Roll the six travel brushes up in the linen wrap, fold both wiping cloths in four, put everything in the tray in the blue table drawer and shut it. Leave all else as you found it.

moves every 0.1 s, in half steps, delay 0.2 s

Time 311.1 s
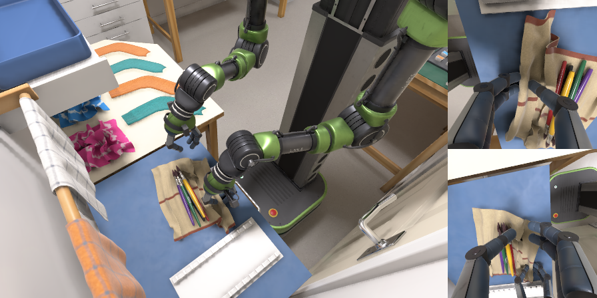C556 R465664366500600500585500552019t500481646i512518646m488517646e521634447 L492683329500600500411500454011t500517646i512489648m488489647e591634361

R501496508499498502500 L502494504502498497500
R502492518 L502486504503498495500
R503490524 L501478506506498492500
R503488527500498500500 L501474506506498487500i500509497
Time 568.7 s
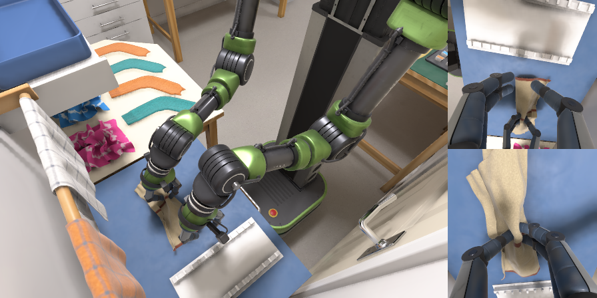C556 R453676330502600501581498558004t500480644i512499645m488504645e505627417 L482659298500600500424500435027t500523645i512479646m488478646e567631349

R500490503i500496499
R502490501m500498500
R502490501t500503500m500498500
R502490501
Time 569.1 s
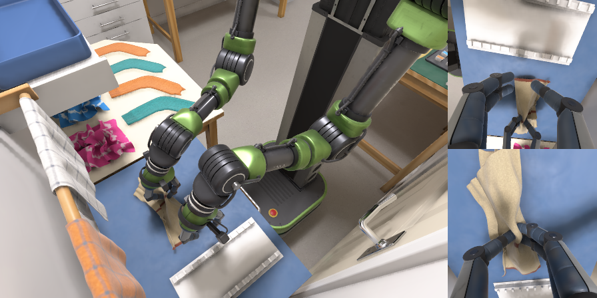C556 R452675331502600501581498558000t500482643i512497645m488501644e505627417 L482659299500600500424500435027t500523645i512479646m488478646e567631349

R502490501i500496498m500498499
R502490501t500504499m500497499
R500490503
R500490503
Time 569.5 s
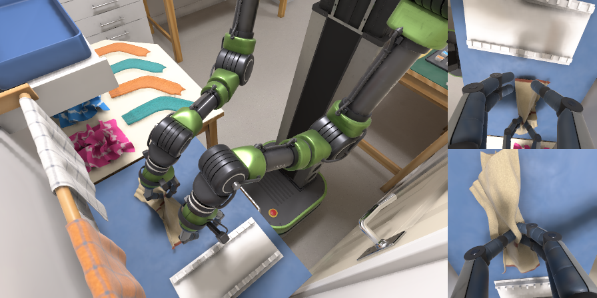C556 R452673330502600502581498558000t500483644i512497645m488500644e505626416 L482659298500600500424500435027t500523645i512479646m488478646e567631349

hold
hold
hold
hold
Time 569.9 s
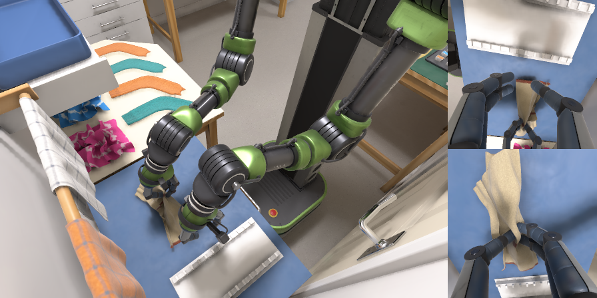C556 R452672330502600501581498558000t500483644i512497645m488499644e505626416 L482659299500600500424500435027t500523645i512479646m488478646e567631349

hold
hold
hold
hold
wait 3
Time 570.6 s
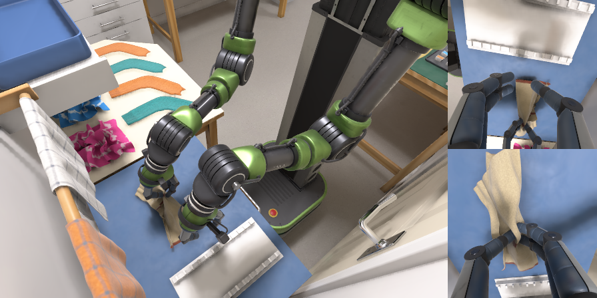C556 R452672330502600502581498558000t500483644i512497645m488499644e505626416 L482659298500600500424500435027t500523645i512479646m488478646e567631349

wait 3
R503496502
R503494502
R503492502
R502490504
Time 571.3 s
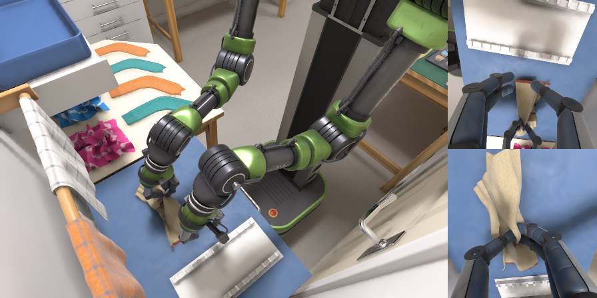C556 R452672330502600502581498558000t500483644i512497645m488499644e505626416 L482659298500600500424500435027t500523645i512479646m488478646e567631349

R504488505
R505488503
R505488503
R505488503
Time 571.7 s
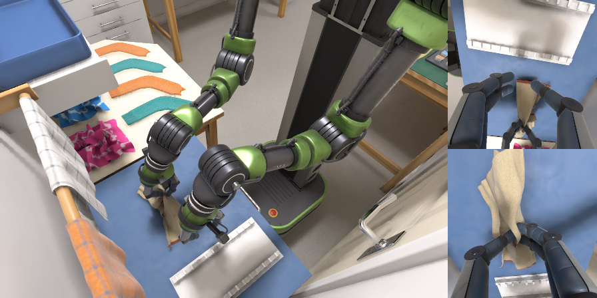C556 R453671331502600502581498558000t500483644i512497645m488499644e505627417 L482659298500600500424500435027t500523645i512479646m488478646e567631349

R505488506
R507488505
R508490506
R508490506
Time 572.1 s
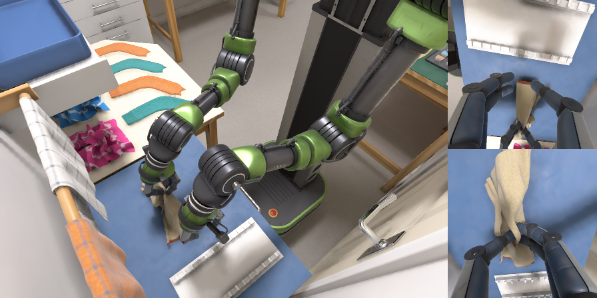C556 R454669331502600501581498558000t500483644i512497645m488499644e506627417 L482659298500600500424500435027t500523645i512479646m488478646e567631349

R507490507
R507488507
R507490507
R508492506
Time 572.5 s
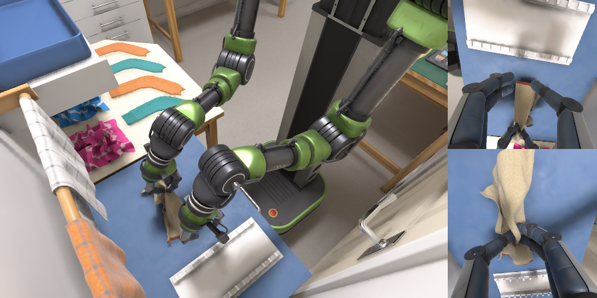C556 R455667332502600501581498558000t500483644i512497645m488499644e506627418 L482659298500600500424500435027t500523645i512479646m488478646e567631349

R507494505
R505494503
hold
hold
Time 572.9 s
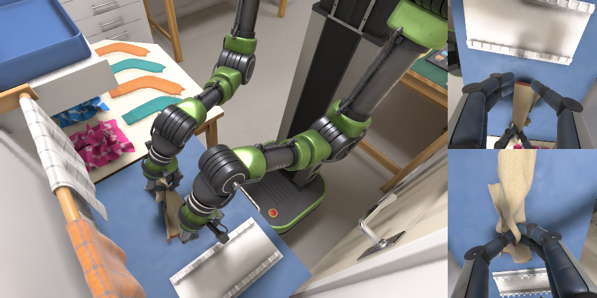C556 R456666333502600501581498558000t500483644i512497645m488499644e507627418 L482659299500600500424500435027t500523645i512479646m488478646e567631349

hold
hold
hold
hold
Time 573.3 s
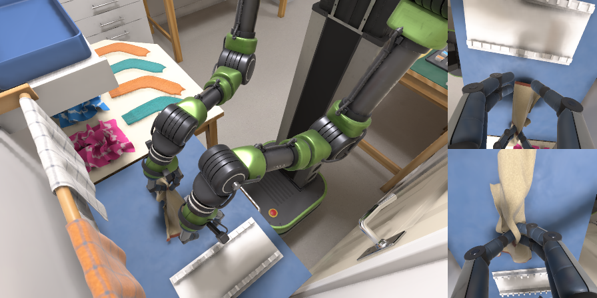C556 R456666333502600502581498558000t500483644i512497645m488499644e507627418 L482659298500600500424500435027t500523645i512479646m488478646e567631349

hold
hold
hold
hold
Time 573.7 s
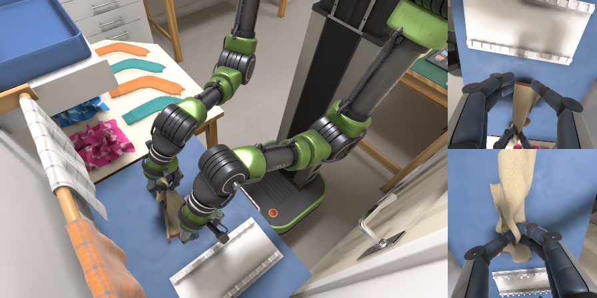C556 R456666333502600502581498558000t500483644i512497645m488499644e507627418 L482659298500600500424500435027t500523645i512479646m488478646e567631349

R503500502
R507502505
R507506507
R509510509
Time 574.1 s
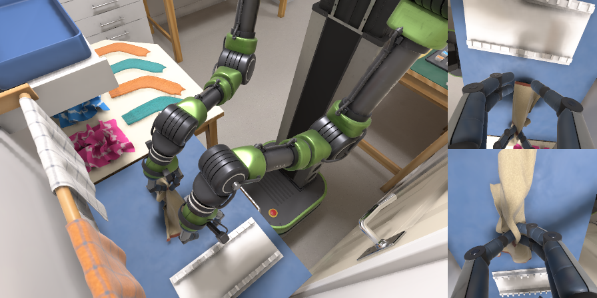C556 R456666333502600502581498558000t500483644i512497645m488499644e507628419 L482659298500600500424500435027t500523645i512479646m488478646e567631349

R511512508
R513514509
R513514509
R514514512
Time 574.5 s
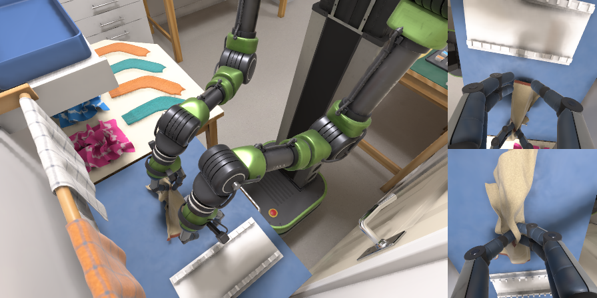C556 R458668334502600501581498558000t500483644i512497645m488499644e508628420 L482659299500600500424500435027t500523645i512479646m488478646e567631349

R514512512
R515512510
R515510510
R516510512
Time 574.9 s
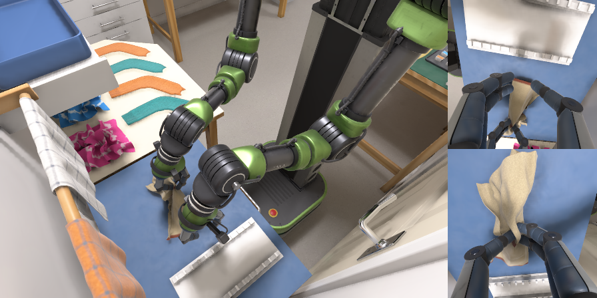C556 R460671336502600502581498558000t500483644i512497645m488499644e510629423 L482659299500600500424500435027t500523645i512479646m488478646e567631349

R515508513
R518508513
R518506513
R518506513
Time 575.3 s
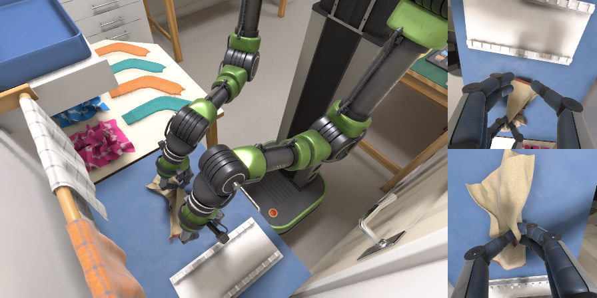C556 R463673338501600501581498558000t500483644i512497645m488499644e511630425 L482659299500600500424500435027t500523645i512479646m488478646e567631349

R518504513
R518502513
R518502516
R518502516
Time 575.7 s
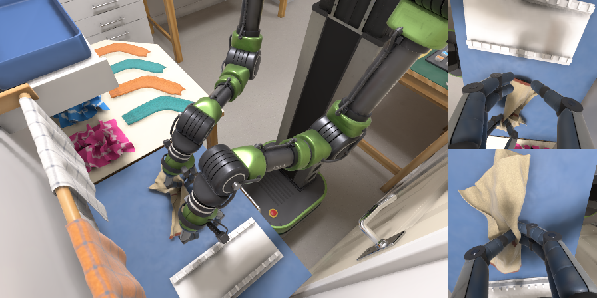C556 R466674340501600501581498558000t500483644i512497645m488499644e513631428 L482659299500600500424500435027t500523645i512479646m488478646e567631349

R518500513
R518500513
R520500514
R520500514
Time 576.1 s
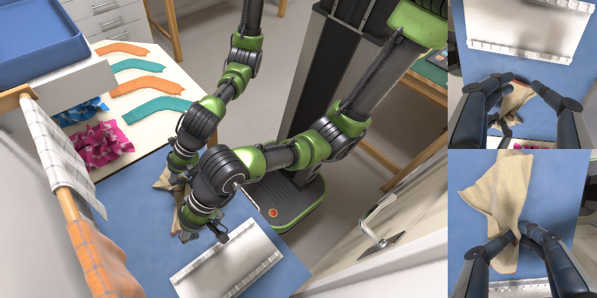C556 R469674342502600501581498558000t500483644i512497645m488499644e514632430 L482659299500600500424500435027t500523645i512479646m488478646e567631349

R518498513
R515498513
R512498511
R510500507
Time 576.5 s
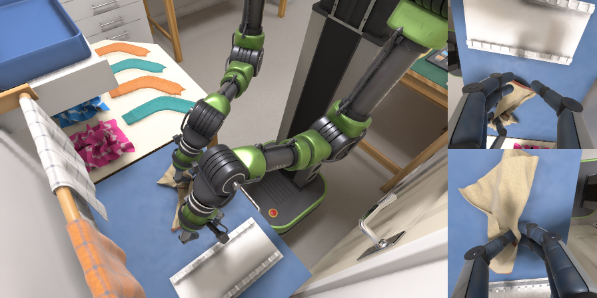C556 R472674345501600501581498558000t500483644i512497645m488499644e516633434 L482659299500600500424500435027t500523645i512479646m488478646e567631349

R507500505
hold
hold
R502498501
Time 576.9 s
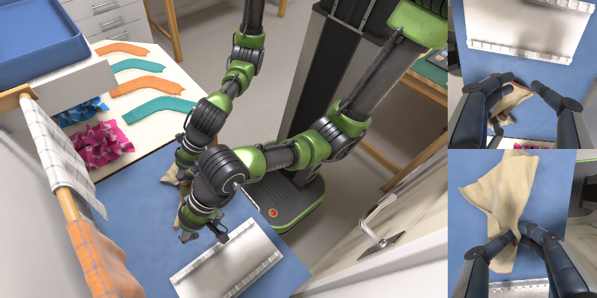C556 R473674345502600501581498558000t500483644i512497645m488499644e517633435 L482659299500600500424500435027t500523645i512479646m488478646e567631349

hold
Lt500505500i500495500m500495500
L499500504t500513500i500487500m500487500
L499504509502502501500t500517500i500483500m500483500
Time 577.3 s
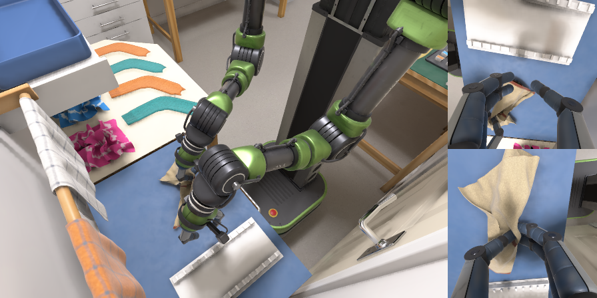C556 R473674345502600502581498558000t500483644i512497645m488499644e517633435 L482659299500600500424500435029t500523645i512478646m488478646e567631349

L496508517
L493512520503502502500i500492500m500492500
L491514523503502502500t500503500
L490516525506504502500
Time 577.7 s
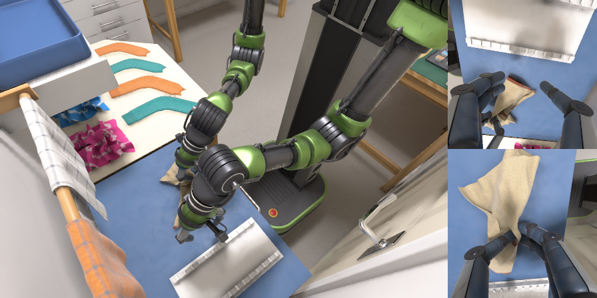C556 R473674345502600502581498558000t500483644i512497645m488499644e517633435 L481660301499600501423500436061t500539645i512462646m488462646e567632350

L490518527
L490518527506504502500
L490518527503504502500
L490518525505504503500
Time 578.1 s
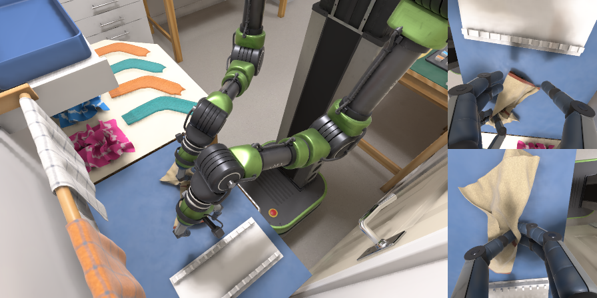C556 R473674345502600502581498558000t500483644i512497645m488499644e517633435 L479664305499600505422502438063t500540645i512461646m488461647e568632351

L491518526505504503500
L491518526505504503500
L491518526503504502500
L491520523503504502500
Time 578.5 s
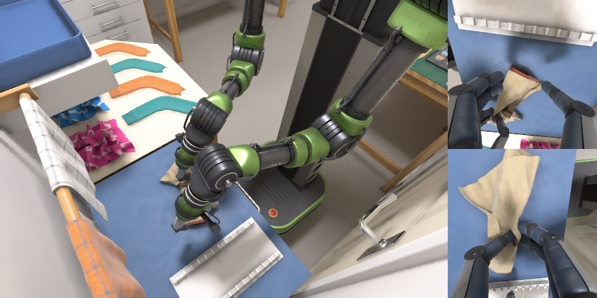C556 R473674345502600501581498558000t500483644i512497645m488499644e517633435 L477667309497600507420502440063t500540645i512461646m488461647e569632352

L491522523505502503500
L492522521504502505500
L493524520
L496528517503502502500
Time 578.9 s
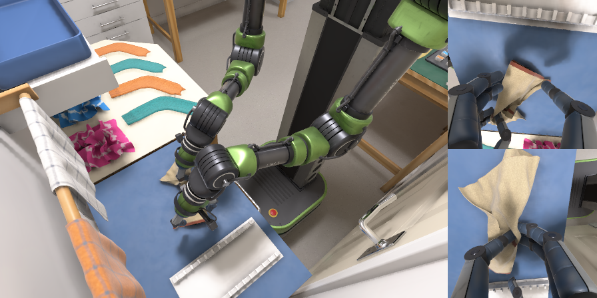C556 R473674345502600501581498558000t500483644i512497645m488499644e517633435 L475671313496599510419502441063t500540645i512461646m488461647e569632352

L496530512502502501500
L500530507
L499530504
L500528503
